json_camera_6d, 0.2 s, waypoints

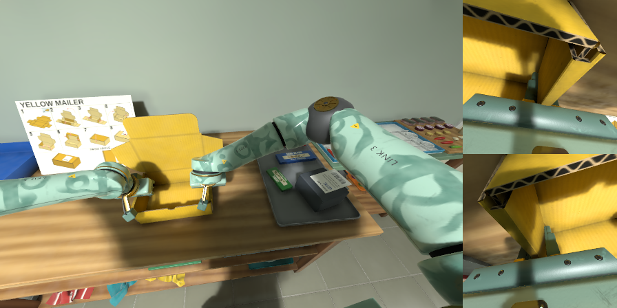R -85 116 589, -10 37 92, -99 6 -14, 18. L -314 146 572, -6 39 92, -99 10 -10, 9. Base. Head -13 42. Camera 516, 0 -74 -68
{"right": {"position": [-0.085, 0.116, 0.589], "rotation": [0.107, 0.927, -0.360, -0.989, 0.061, -0.136], "gripper": 0.018}, "left": {"position": [-0.314, 0.146, 0.572], "rotation": [0.130, 0.916, -0.379, -0.990, 0.099, -0.101], "gripper": 0.009}, "base": [0.000, 0.000, 0.000], "head": [-0.219, 0.742]}

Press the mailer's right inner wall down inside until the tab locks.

{"right": {"position": [-0.079, 0.114, 0.589], "rotation": [0.092, 0.926, -0.366, -0.987, 0.034, -0.160], "gripper": 0.007}, "left": {"position": [-0.313, 0.147, 0.575], "rotation": [0.133, 0.921, -0.366, -0.989, 0.103, -0.102], "gripper": 0.000}, "base": [0.000, 0.000, 0.000], "head": [-0.220, 0.742]}
